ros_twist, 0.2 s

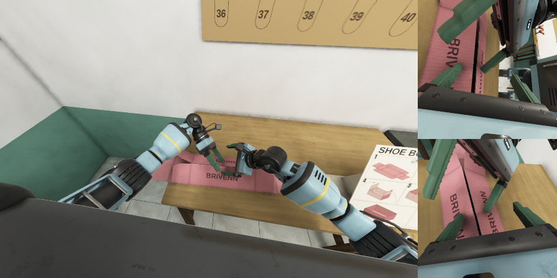R 495 -17 75, 34 67 -66, 92 -9 38, 110. L 465 15 82, -53 -65 -54, -77 10 63, 109. Base. Camera 141 12 595, 66 10 -74, 15 -99 0

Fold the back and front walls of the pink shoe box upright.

right_twist: {linear: {x: 0.000, y: 0.000, z: 0.000}, angular: {x: 0.00, y: 0.00, z: 0.00}}
right_gripper: {position: 0.110}
left_twist: {linear: {x: 0.000, y: 0.000, z: 0.000}, angular: {x: 0.00, y: 0.00, z: 0.00}}
left_gripper: {position: 0.110}
cmd_vel: {linear: {x: 0.000, y: 0.000}, angular: {z: 0.00}}
